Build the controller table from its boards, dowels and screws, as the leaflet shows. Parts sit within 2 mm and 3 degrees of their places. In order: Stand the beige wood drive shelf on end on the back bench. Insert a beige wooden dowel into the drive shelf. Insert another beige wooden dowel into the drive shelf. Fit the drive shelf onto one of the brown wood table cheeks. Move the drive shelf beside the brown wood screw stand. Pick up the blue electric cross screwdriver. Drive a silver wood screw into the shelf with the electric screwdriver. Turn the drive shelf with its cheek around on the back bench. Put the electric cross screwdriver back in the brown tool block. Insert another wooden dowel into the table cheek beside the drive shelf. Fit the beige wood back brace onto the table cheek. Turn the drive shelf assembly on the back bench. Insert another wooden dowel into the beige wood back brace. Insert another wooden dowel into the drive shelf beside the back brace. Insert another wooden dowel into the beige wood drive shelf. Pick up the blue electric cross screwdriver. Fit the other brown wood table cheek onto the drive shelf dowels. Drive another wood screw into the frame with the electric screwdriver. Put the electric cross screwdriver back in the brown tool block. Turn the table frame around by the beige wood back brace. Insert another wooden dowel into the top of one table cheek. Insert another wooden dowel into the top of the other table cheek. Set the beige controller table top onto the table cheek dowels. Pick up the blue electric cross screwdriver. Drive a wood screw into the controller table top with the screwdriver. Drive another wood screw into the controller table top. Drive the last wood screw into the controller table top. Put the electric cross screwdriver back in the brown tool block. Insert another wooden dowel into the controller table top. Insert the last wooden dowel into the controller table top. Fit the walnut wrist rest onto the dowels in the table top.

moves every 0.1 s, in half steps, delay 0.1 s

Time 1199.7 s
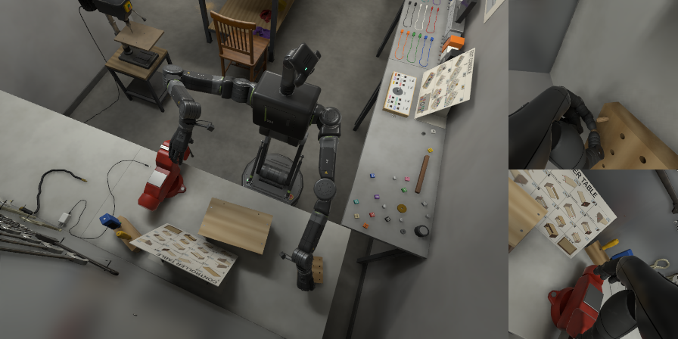C566 R420761393484599507459500409096t515488623i521605624m504606625r487607621l472604602e403735480 L561836258548587505528479594000t518465606i519448606m506456568r490460560l479460554e576766347

L499490499t500497499i500501501m500500497r500499499l500499499
Li500501500m500499499r499498500
Lm500499501l500499501
Lt501496498i501503498
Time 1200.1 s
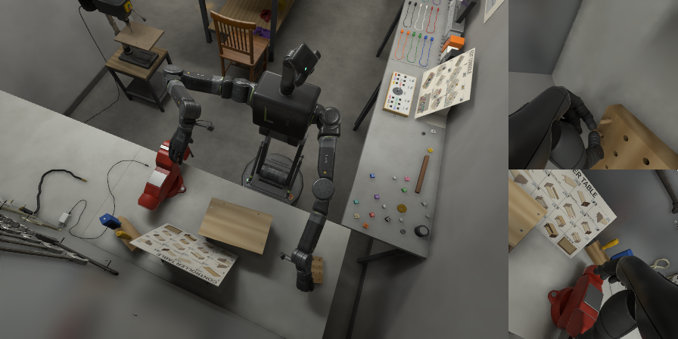C566 R419761393484599507459500409096t515488623i521605624m504606625r487607621l472604602e403735481 L560835258548587505528479594000t517464606i519447608m506456565r490459558l479460553e574766347

hold
hold
hold
L504500502
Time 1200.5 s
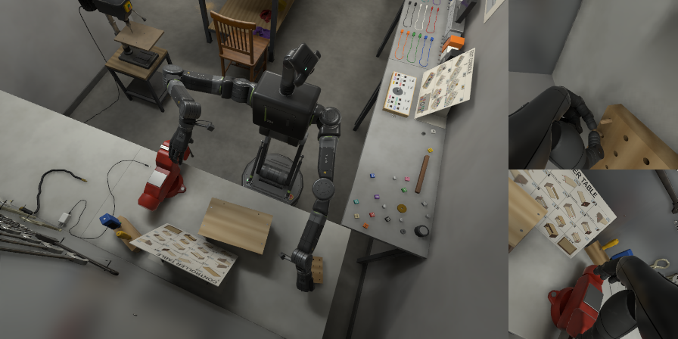C566 R420761393484599507459500409096t515488623i521605624m504606625r487607621l472604602e403735481 L560835258548587505528479594000t518464606i520447607m506455566r490458559l479459553e574766347

hold
hold
Lt500497499m500501501
Lr500500501
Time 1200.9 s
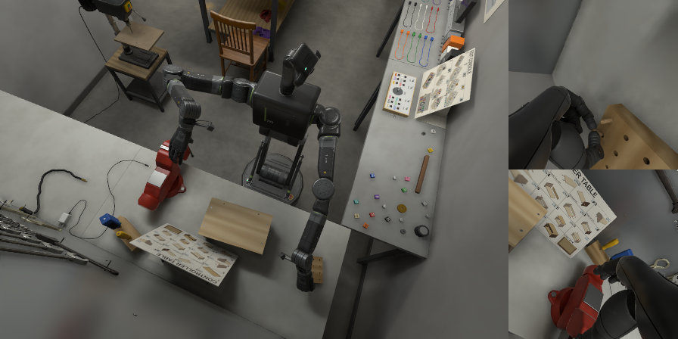C566 R419761394484599507459500409096t515488623i521605624m504606625r487607621l472604602e403735481 L561835258548587505528479594000t518464606i520447607m506455566r490458559l479459553e574766347

hold
hold
L503498503
Lt501496498i500504498m500499499r500500499
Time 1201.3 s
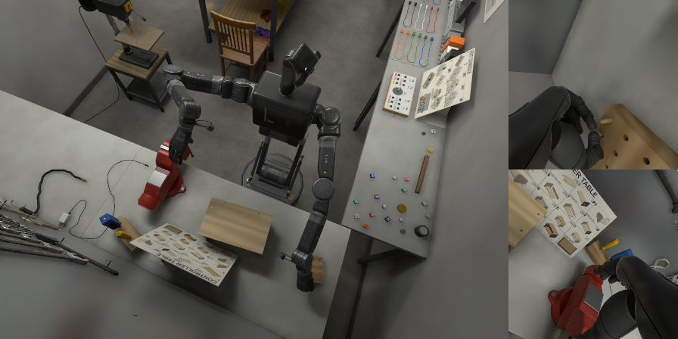C566 R419761393484599507459500409096t515488623i521605624m504606625r487607621l472604602e403735481 L561835258548587505528479594000t517464606i520447607m506456567r490459560l478459553e574766347

Lt501497499i500503499
hold
L501498501m500500501
hold
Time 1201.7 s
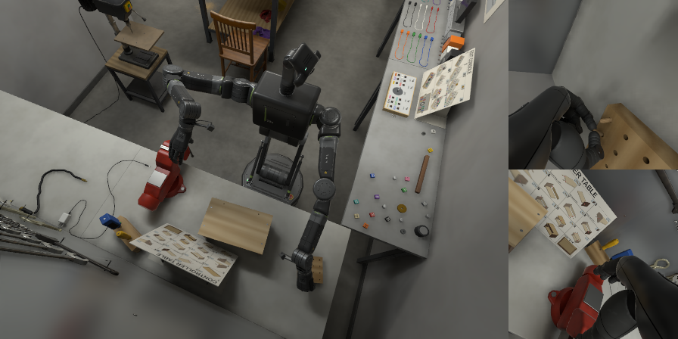C566 R420761393484599507459500409096t515488623i521605624m504606625r487607621l472604602e403735481 L561835258548587505528479594000t518464606i519448608m506455566r490459559l479459553e575766347

hold
hold
hold
hold
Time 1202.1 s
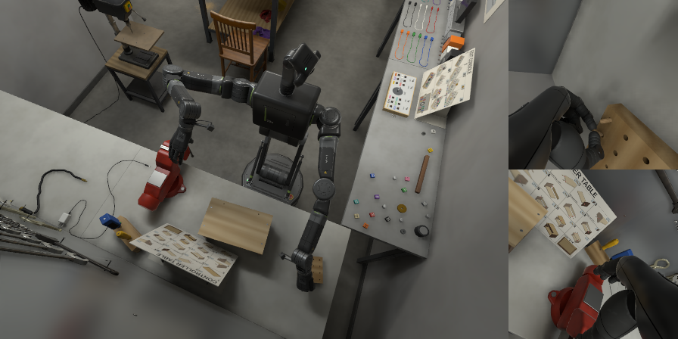C566 R420761393484599507459500409096t515488623i521605624m504606625r487607621l472604602e403735481 L561835258548587505528479594000t518464607i519448608m507456567r490459559l479459553e575766347

hold
hold
hold
hold
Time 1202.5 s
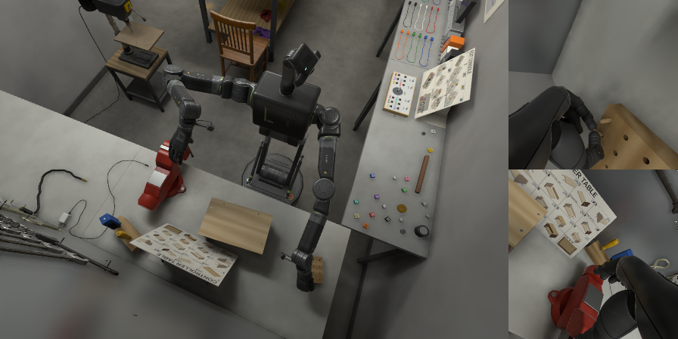C566 R420761393484599507459500409096t515488623i521605624m504606625r487607621l472604602e403735481 L561835258548587505528479594000t518464607i519448608m507456567r490459559l479459553e575766347

hold
hold
hold
hold
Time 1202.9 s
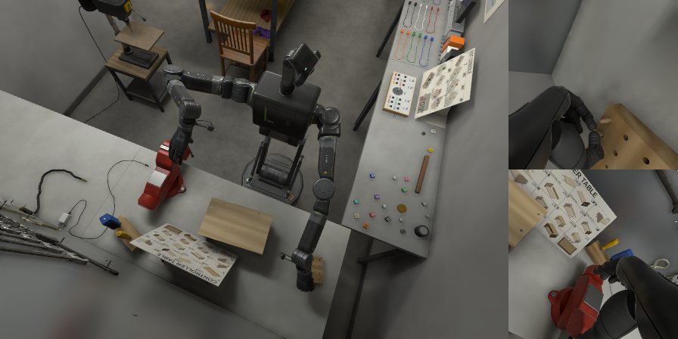C566 R420761393484599507459500409096t515488623i521605624m504606625r487607621l472604602e403735481 L561835258548587505528479594000t518464607i519448608m507456567r490459559l479459553e575766347

hold
hold
hold
hold
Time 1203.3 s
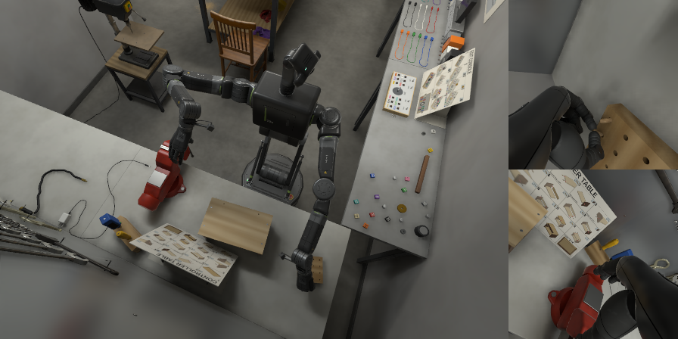C566 R420761393484599507459500409096t515488623i521605624m504606625r487607621l472604602e403735481 L561835258548587505528479594000t518464607i519448608m507456567r490459559l479459553e575766347

hold
hold
hold
hold
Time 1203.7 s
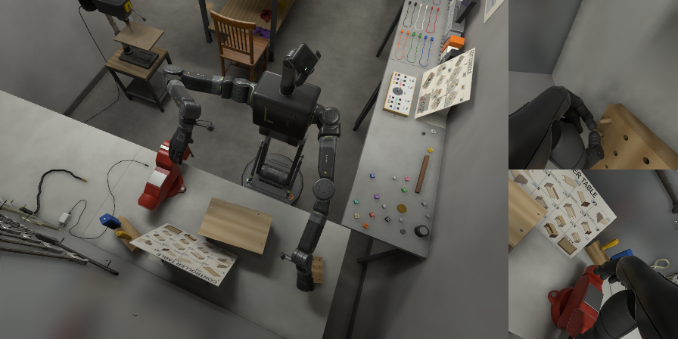C566 R420761393484599507459500409096t515488623i521605624m504606625r487607621l472604602e403735481 L561835258548587505528479594000t518464607i519448608m507456567r490459559l479459553e575766347

hold
hold
hold
hold
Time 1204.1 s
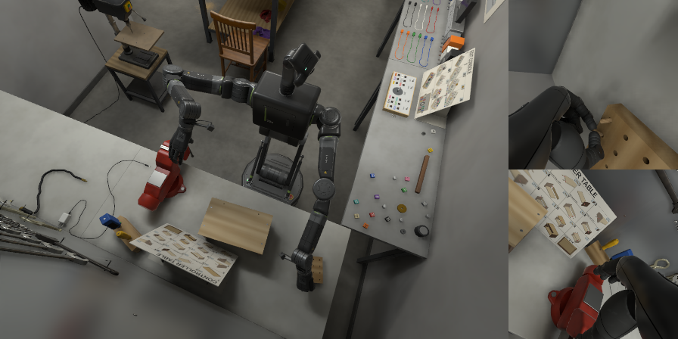C566 R420761393484599507459500409096t515488623i521605624m504606625r487607621l472604602e403735481 L561835258548587505528479594000t518464607i519448608m507456567r490459559l479459553e575766347

hold
hold
hold
hold
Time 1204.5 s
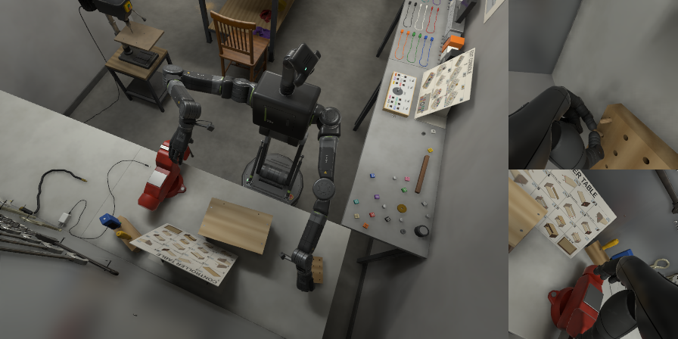C566 R420761393484599507459500409096t515488623i521605624m504606625r487607621l472604602e403735481 L561835258548587505528479594000t518464607i519448608m507456567r490459559l479459553e575766347

hold
hold
hold
hold
